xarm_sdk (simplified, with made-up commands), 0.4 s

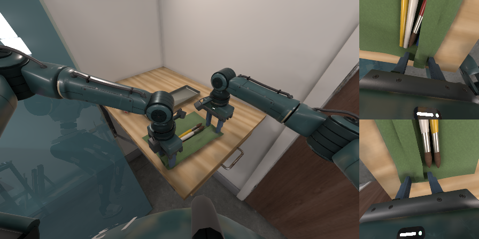R 544 -70 837, 0 0 -100, 69 73 -1, 43. L 368 92 841, 0 0 -100, -67 -75 0, 50. Base. Head 8 42. Camera 112 12 1249, 74 10 -67, 14 -99 0
right.set_servo_cartesian([544.0, -69.5, 836.7, -179.6, 0.0, 136.5])
right.set_gripper_position(331)
left.set_servo_cartesian([368.2, 91.7, 840.7, 179.7, 0.1, -41.8])
left.set_gripper_position(384)
base.move(0.0, 0.0, 0.0)
head.move(7.9, 41.9)

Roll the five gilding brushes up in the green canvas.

right.set_servo_cartesian([544.3, -69.7, 835.7, -179.7, 0.0, 136.5])
left.set_servo_cartesian([368.0, 92.0, 838.9, 179.6, 0.3, -41.8])
